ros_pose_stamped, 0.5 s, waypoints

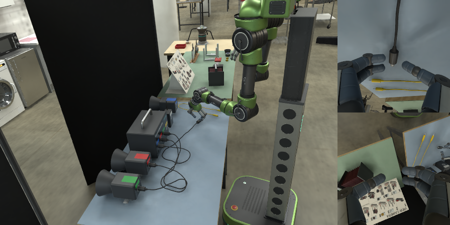R 363 -469 289, 24 26 -93, -9 96 25, 32, tips 0 -25 129, 12 24 130, -12 24 130. L 453 24 35, -7 -18 -98, 98 -17 -4, 32, tips 0 25 129, 12 -24 130, -12 -24 130. Base. Camera -215 1438 983, 47 -74 -49, -87 -49 -10
right_pose: {position: {x: 0.3626, y: -0.4694, z: 0.2888}, orientation: {x: -0.029, y: 0.983, z: 0.130, w: 0.126}}
right_gripper: {position: 0.0317}
right_thumb: {thumb_x: 0.0000, thumb_y: -0.0249, thumb_z: 0.1292}
right_index: {index_x: 0.0115, index_y: 0.0240, index_z: 0.1304}
right_middle: {middle_x: -0.0115, middle_y: 0.0238, middle_z: 0.1303}
left_pose: {position: {x: 0.4528, y: 0.0236, z: 0.0345}, orientation: {x: 0.760, y: 0.643, z: -0.085, w: 0.047}}
left_gripper: {position: 0.0317}
left_thumb: {thumb_x: 0.0000, thumb_y: 0.0247, thumb_z: 0.1292}
left_index: {index_x: 0.0115, index_y: -0.0239, index_z: 0.1303}
left_middle: {middle_x: -0.0115, middle_y: -0.0243, middle_z: 0.1302}
base: {forward: 0.0000, left: 0.0000, turn_left: 0.000}

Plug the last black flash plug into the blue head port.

right_pose: {position: {x: 0.3630, y: -0.4687, z: 0.2890}, orientation: {x: -0.029, y: 0.983, z: 0.130, w: 0.127}}
right_gripper: {position: 0.0320}
right_thumb: {thumb_x: 0.0000, thumb_y: -0.0248, thumb_z: 0.1291}
right_index: {index_x: 0.0115, index_y: 0.0239, index_z: 0.1301}
right_middle: {middle_x: -0.0115, middle_y: 0.0238, middle_z: 0.1296}
left_pose: {position: {x: 0.4496, y: 0.0224, z: 0.0015}, orientation: {x: 0.760, y: 0.643, z: -0.084, w: 0.047}}
left_gripper: {position: 0.0321}
left_index: {index_x: 0.0115, index_y: -0.0241, index_z: 0.1304}
left_middle: {middle_x: -0.0115, middle_y: -0.0241, middle_z: 0.1302}
base: {forward: -0.0001, left: 0.0004, turn_left: 0.000}
